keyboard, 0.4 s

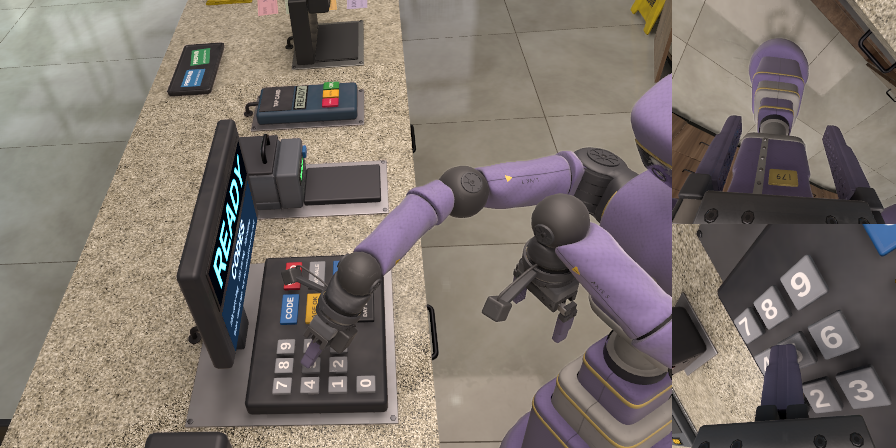R -120 847 542, -50 82 -26, 42 49 76, 0. L 212 710 507, 0 100 0, -50 0 87, 68. Camera 1833, -6 71 70, 100 9 0

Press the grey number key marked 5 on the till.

R> d1 f12 L> d1 s1
